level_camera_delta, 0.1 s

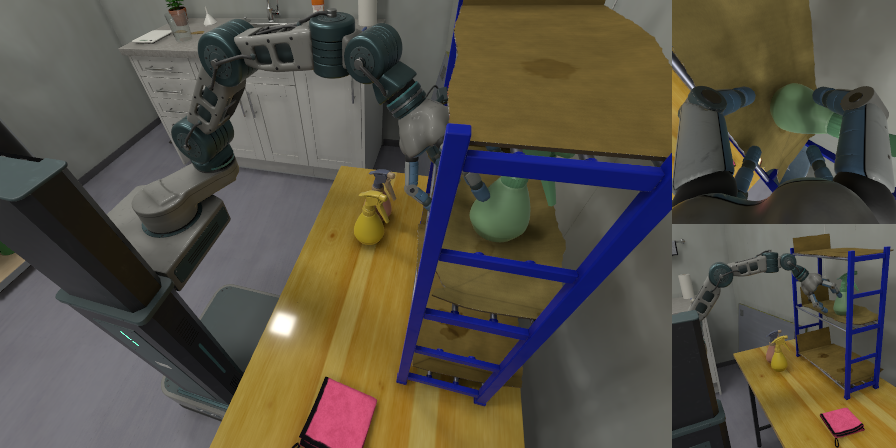R 196 374 430, 58 72 -39, 2 -49 -87, 105, tips 0 -62 157, 62 0 158, 0 62 157, -63 0 157. Camera 771, -5 73 68, 100 7 0

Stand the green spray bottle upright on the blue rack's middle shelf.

R454486529500500501499t500501500i501500500m500501500r501500500
